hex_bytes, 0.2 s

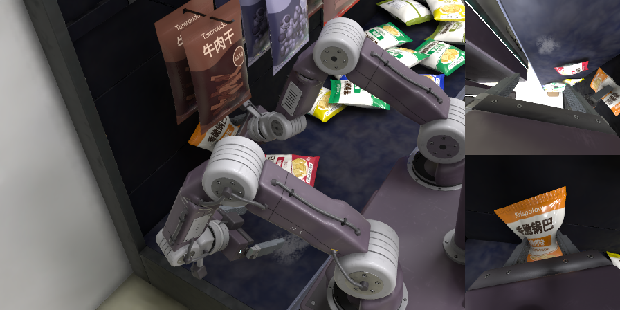R -169 1075 1262, -63 53 57, 46 -33 82, 62. L -89 1069 928, 56 57 59, -62 -18 76, 110. Camera 1255, -9 67 74, 99 14 0

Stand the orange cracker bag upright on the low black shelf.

7707318BB7F57FC9B0712800800800800800800000
